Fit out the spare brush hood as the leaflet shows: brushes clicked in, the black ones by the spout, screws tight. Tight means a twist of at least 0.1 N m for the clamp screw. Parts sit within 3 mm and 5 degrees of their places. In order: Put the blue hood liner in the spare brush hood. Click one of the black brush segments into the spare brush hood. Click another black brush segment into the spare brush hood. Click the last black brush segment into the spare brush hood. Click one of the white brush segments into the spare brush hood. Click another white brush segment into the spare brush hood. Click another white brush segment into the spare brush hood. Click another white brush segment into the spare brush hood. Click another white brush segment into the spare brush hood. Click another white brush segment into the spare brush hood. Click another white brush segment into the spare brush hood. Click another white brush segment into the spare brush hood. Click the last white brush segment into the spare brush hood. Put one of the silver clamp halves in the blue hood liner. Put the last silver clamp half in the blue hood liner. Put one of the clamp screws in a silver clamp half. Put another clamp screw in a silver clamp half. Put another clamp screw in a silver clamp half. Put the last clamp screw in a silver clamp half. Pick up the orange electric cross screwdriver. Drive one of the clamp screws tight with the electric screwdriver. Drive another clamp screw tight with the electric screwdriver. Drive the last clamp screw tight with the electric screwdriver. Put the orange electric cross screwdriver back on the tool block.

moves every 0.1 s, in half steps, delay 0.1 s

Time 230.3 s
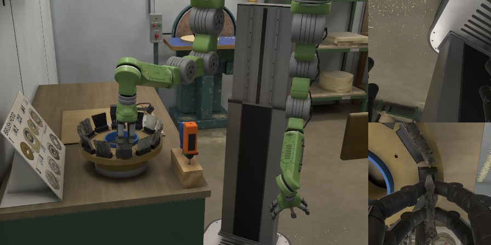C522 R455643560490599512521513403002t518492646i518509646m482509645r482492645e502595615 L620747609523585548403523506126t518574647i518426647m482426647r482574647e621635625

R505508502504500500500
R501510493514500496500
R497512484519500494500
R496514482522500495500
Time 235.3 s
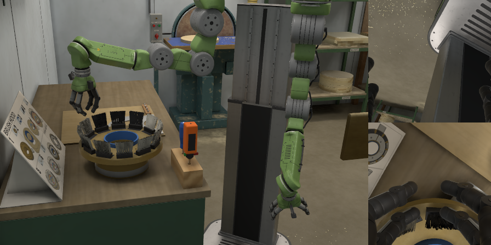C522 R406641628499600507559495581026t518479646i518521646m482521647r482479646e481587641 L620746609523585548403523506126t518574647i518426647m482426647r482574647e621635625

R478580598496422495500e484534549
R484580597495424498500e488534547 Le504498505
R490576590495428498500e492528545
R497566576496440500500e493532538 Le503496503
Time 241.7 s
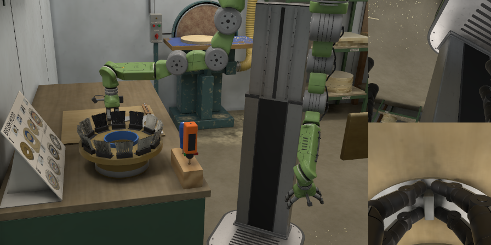C522 R423678684501600500475500597003t518490646i518509647m482512647r482486647e498602680 L642747630523585548403523506126t518574647i518426647m482426647r482574647e644635648

Rt500504501
Rt500504500
Rt500505498i500491496m500491497r500509497
Rt500516490i500474485m500474487r500526487
Rt500526482i500461471m500461474r500539475
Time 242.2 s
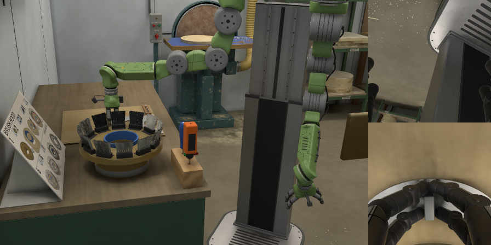C522 R423678684501600500475500597000t518493647i518506647m482512647r482487646e498602680 L642747630523585548403523506126t518574647i518426647m482426647r482574647e644635648

Rt500526482i500462471m500462474r500538474
R503490501t500520488i500470480m500470482r500530482
R503478501t500519489r500530483
R501458502t500520487i500469478m500468480r500532481
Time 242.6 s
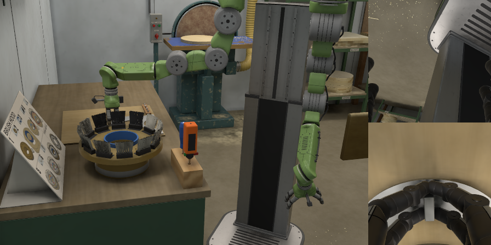C522 R423678684501600500475500597000t518495645i518504646m482510646r482489646e498602680 L642747630523585548403523506126t518574647i518426647m482426647r482574647e644635648

R502440499t500523485i500465474m500465476r500535477
R504420494t500526483i500462471m500461473r500539474
R504406489500500500500t500527482i500461469m500460471r500540472
R505396478498500501500
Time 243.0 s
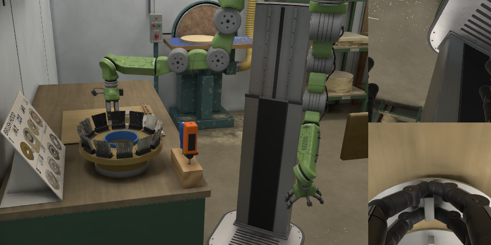C522 R423667684500600500475500597000t518495645i518504646m482510646r482489646e500598680 L642747630523585548403523506126t518574647i518426647m482426647r482574647e644635648

R508394464499500503500
R509392448
R510392434501500502500
R509396422499500503500
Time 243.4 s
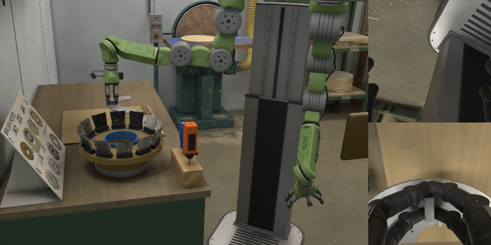C522 R424645677498600499476500597000t518495645i518504646m482510646r482489646e502590677 L642747630523585548403523506126t518574647i518426647m482426647r482574647e644635648

R509406413497500503500e496464467
R507422403497500503500e494474461
R505438393498500505500e491478456
R502454383499502507500
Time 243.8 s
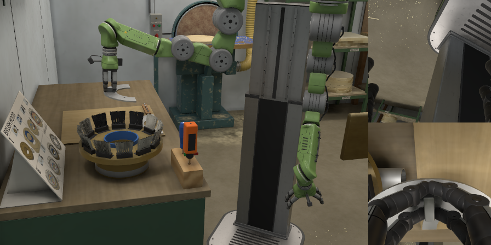C522 R425626659494600498476500597000t518495645i518504646m482510646r482489646e503583670 L642747630523585548403523506126t518574647i518426647m482426647r482574647e644635648

R501468375499502507500
R497476372496500506500
R495478371497500508500
R495478371497500508500
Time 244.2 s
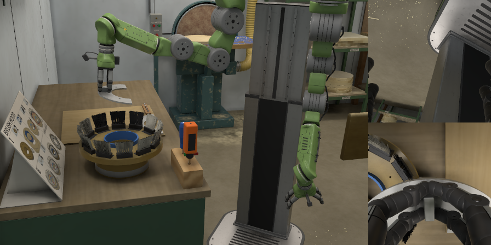C522 R424619633489599498477500597000t518495645i518504646m482510646r482489646e500581659 L642747630523585548403523506126t518574647i518426647m482426647r482574647e644635648

R497480372497502508500
R499488380495502509500
R499500389495500509500
R499518410497500508500
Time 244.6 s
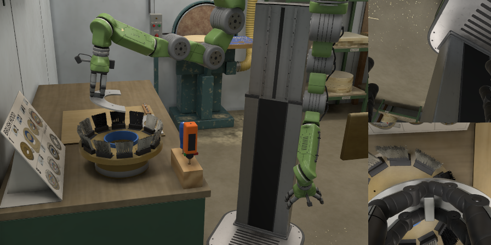C522 R422617605484599497478499598000t518495645i518504646m482510646r482489646e496578645 L642747630523585548403523506126t518574647i518426647m482426647r482574647e644635648

R500534432
R502546460497500503500
R503546481497500503500
R503536497
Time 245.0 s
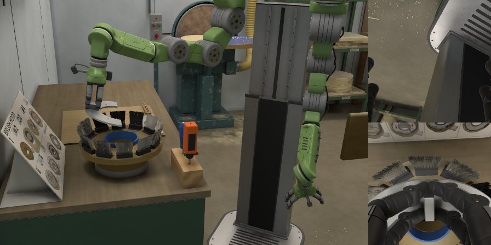C522 R422623590481598496478499598000t518495645i518504646m482510646r482489646e495580636 L642747630523585548403523506126t518574647i518426647m482426647r482574647e644635648

R503522501
R503510503
hold
hold
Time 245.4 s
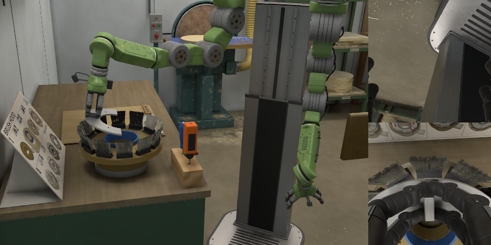C522 R422630589480598496478500598000t518495645i518504646m482510646r482489646e496584637 L642747630523585548403523506126t518574647i518426647m482426647r482574647e644635648

R503494501
R503498501
R503512501499500498500
R501532502
R501554502499498498500
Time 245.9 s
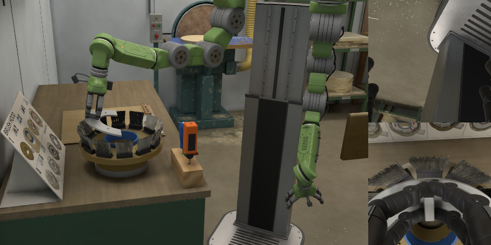C522 R422631589480598495478500598000t518495645i518504646m482510646r482489646e495585637 L642747630523585548403523506126t518574647i518426647m482426647r482574647e644635648

R503568501499498498500
R503560501499500498500
R503542501
R503530503
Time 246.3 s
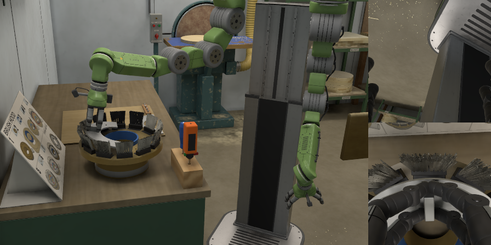C522 R421645589482598495478501597000t518495645i518504646m482510646r482489646e495590637 L642747630523585548403523506126t518574647i518426647m482426647r482574647e644635648

R505526502
R505522502
R504518500
R503518501
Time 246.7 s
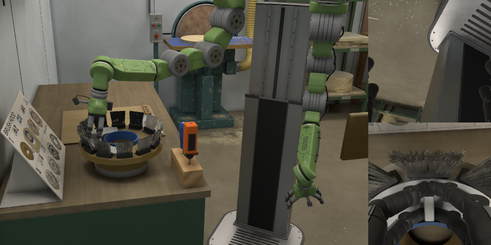C522 R421650589482598495478501597000t518495645i518504646m482510645r482489645e496593637 L642747630523585548403523506126t518574647i518426647m482426647r482574647e644635648

R503520501m500461472
R500512500
hold
hold
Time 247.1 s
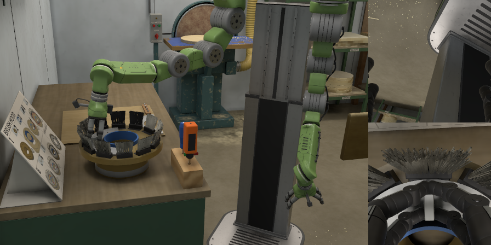C522 R421653589482598495478501597000t519495645i518504646m482510645r482489645e495593637 L642747630523585548403523506126t518574647i518426647m482426647r482574647e644635648

hold
R503500503t500524484i500465473m500464476r500536476
Rt500509493i500483488m500481489r500520489
R503498501t500491500i500508499m500503499r500499499
